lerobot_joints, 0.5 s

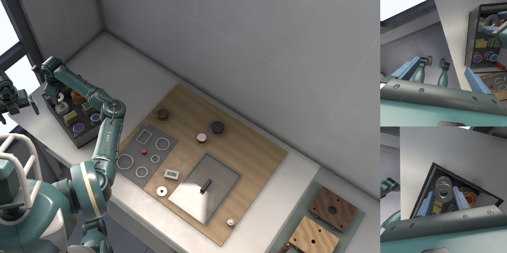R joints 81 29 -74 66 81 -90 -21, 598 -181 899, 8 12 -99, 84 -54 0, 45. L joints 108 5 -91 75 -73 95 -109, 463 -42 1028, 0 0 -100, 0 -100 0, 110. Torso joints 337. Base. Camera -528 -288 2386, 46 -21 -86, -36 -93 3
{"right_j1.pos": 80.6, "right_j2.pos": 28.8, "right_j3.pos": -73.7, "right_j4.pos": 66.2, "right_j5.pos": 80.6, "right_j6.pos": -89.8, "right_j7.pos": -21.4, "right_grip.pos": 41, "left_j1.pos": 107.6, "left_j2.pos": 4.6, "left_j3.pos": -91.2, "left_j4.pos": 74.8, "left_j5.pos": -73.1, "left_j6.pos": 94.7, "left_j7.pos": -109.2, "left_grip.pos": 100, "t1.pos": 336.9, "forward.pos": 0.0, "left.pos": 0.0, "turn_left.pos": 0.0}

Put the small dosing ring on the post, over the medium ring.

{"right_j1.pos": 76.3, "right_j2.pos": 28.8, "right_j3.pos": -74.4, "right_j4.pos": 65.7, "right_j5.pos": 78.4, "right_j6.pos": -85.4, "right_j7.pos": -22.2, "right_grip.pos": 38, "left_j1.pos": 107.6, "left_j2.pos": 4.6, "left_j3.pos": -91.2, "left_j4.pos": 74.9, "left_j5.pos": -73.1, "left_j6.pos": 94.7, "left_j7.pos": -109.2, "left_grip.pos": 100, "t1.pos": 336.9, "forward.pos": -0.1, "left.pos": -0.1, "turn_left.pos": 0.0}
